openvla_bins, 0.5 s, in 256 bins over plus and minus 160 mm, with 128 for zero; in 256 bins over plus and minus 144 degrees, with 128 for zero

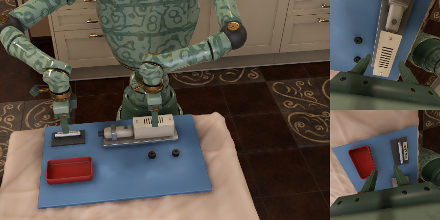R -330 48 1535, -1 76 65, -13 -64 76, 46. L -41 19 1630, 0 76 65, -14 -64 75, 78. Base. Camera 1949, 0 -76 -65

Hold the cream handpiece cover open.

128 128 128 128 128 128 107 129 149 147 128 128 128 180 128 128 128
